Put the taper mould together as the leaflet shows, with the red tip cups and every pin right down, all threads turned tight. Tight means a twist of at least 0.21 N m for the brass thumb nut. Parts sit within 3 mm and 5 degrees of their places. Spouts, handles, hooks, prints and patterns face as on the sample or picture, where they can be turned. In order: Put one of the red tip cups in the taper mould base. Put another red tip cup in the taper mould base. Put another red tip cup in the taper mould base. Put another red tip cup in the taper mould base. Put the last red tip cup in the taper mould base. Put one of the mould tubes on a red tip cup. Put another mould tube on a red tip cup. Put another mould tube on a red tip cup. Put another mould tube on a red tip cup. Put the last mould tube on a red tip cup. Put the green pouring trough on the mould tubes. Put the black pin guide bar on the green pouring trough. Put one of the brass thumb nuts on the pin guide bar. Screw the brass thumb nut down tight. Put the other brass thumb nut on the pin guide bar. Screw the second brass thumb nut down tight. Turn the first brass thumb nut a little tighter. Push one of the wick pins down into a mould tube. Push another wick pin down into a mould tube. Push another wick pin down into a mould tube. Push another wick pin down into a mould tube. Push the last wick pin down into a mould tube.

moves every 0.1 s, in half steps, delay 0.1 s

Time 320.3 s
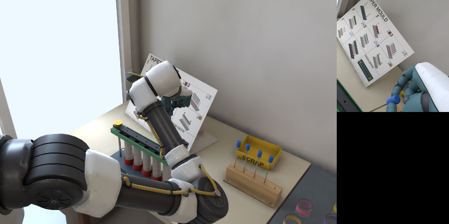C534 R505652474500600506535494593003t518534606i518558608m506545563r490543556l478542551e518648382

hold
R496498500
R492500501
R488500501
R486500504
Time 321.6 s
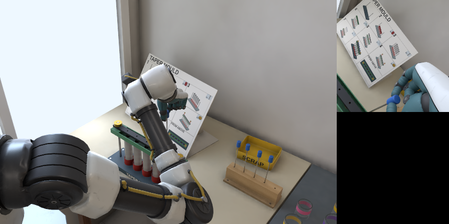C534 R502656475500600506535494593003t518534606i518558608m506545563r490543556l478542551e511655384

hold
hold
hold
R498518502498500500500t501506497i501493496r500500501
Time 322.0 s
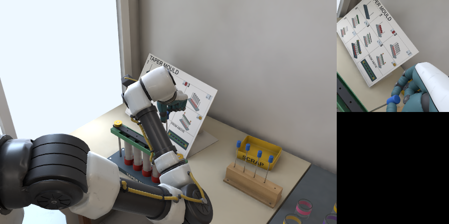C534 R502656474500600506535494593003t518534606i518558608m506545563r490543556l478542551e511655384

R498542502t501512494i502487492m500499501r500499502l501499501
R500572504496500502500t502518490i504482488r500499501
R500590504
R500600502498500502500t504519489i498482488r500501499l500501500
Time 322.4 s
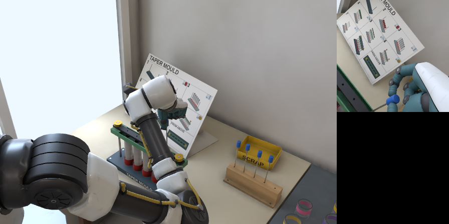C534 R503668475499600504535496594002t516534606i520558608m506544564r490542557l478541552e507660381

R498600500m500501499
R498584500t503518490i503483488l500501499
R498568500t502514493i502486491m500501498r500500499
R498546498t502509496i501490494r500500498l500500499
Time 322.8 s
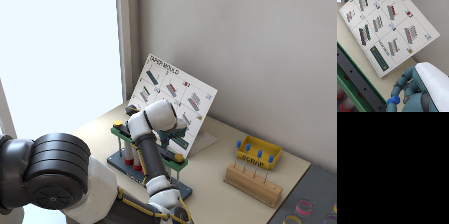C534 R503686476498600504535497594002t517534606i519558608m506545563r490543556l478542551e501666375

R498530498r500500499
R498518498
R498516500m500500501
R498516500
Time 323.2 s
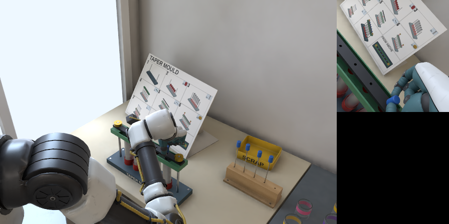C534 R503691475498600504535497594003t518534607i518558608m506546562r490543555l478542550e499668374

R498514500
R498514498
R498516498t501510495i502490494l501500501
Rt502512494i503488493
